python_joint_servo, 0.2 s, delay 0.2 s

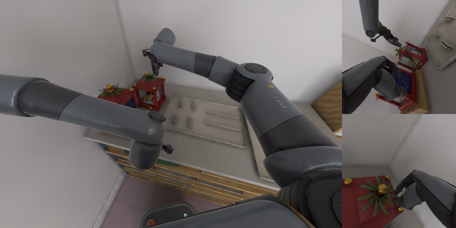R joints 88 36 -72 66 68 -60 45, 777 -46 202, 5 5 -100, 98 17 6, 0, tips 17 35 124, 24 57 125, 6 45 65, -13 42 58. L joints 101 48 -90 135 -147 106 -91, 461 59 144, 52 39 -76, -85 23 -46, 17, tips 17 -23 124, 25 -69 125, 6 -44 75, -13 -40 67. Torso joints 546. Base. Camera 129 -15 521, 68 -13 -72, -18 -98 0
right.servo_j([1.535, 0.627, -1.257, 1.145, 1.180, -1.044, 0.778])
right.gripper.move(0.000)
right.move_thumb(0.017, 0.035, 0.124)
right.move_index(0.024, 0.057, 0.125)
right.move_middle(0.006, 0.045, 0.065)
right.move_ring(-0.013, 0.042, 0.058)
left.servo_j([1.760, 0.832, -1.579, 2.360, -2.560, 1.847, -1.580])
left.gripper.move(0.017)
left.move_thumb(0.017, -0.023, 0.124)
left.move_index(0.025, -0.069, 0.125)
left.move_middle(0.006, -0.044, 0.075)
left.move_ring(-0.013, -0.040, 0.067)
torso.move(0.546)
base.move(0.000, 0.000, 0.000)

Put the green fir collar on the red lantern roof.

right.servo_j([1.534, 0.626, -1.257, 1.144, 1.180, -1.044, 0.777])
right.gripper.move(0.005)
right.move_thumb(0.017, 0.032, 0.124)
right.move_index(0.024, 0.060, 0.125)
right.move_middle(0.006, 0.044, 0.067)
right.move_ring(-0.013, 0.042, 0.059)
left.move_thumb(0.017, -0.023, 0.123)
left.move_ring(-0.013, -0.040, 0.066)
